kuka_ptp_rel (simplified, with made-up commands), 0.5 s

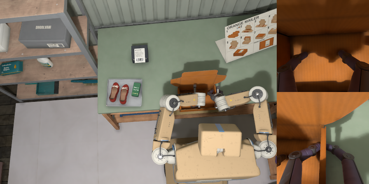R joints 105 6 -117 111 -73 -39 -73, 476 -123 812, 67 0 -74, 0 -100 0, 3, tips 0 -10 143, 0 9 143. L joints 109 -10 -117 87 -64 -4 -83, 449 27 798, 37 0 -93, -1 -100 0, 76, tips 0 47 146, 0 -45 145. Torso joints 389. Base. Camera -107 270 2620, 32 7 -94, -5 -99 -9

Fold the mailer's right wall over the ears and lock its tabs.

R: PTP_REL {A1 -0.09, A2 -0.27, A3 0.05, A4 -0.48, A5 0.11, A6 0.08, A7 -0.22}
R: GRIP(0.0)
R: SET_thumb({thumb_x 0.0, thumb_y -13.9, thumb_z 7.6})
R: SET_index({index_x 0.0, index_y 18.3, index_z 11.4})
L: PTP_REL {A1 -0.45, A2 -0.24, A3 -4.96, A4 4.86, A5 0.86, A6 -16.89, A7 5.83}
L: GRIP(74.0)
L: SET_index({index_x 0.0, index_y -1.4, index_z -0.4})
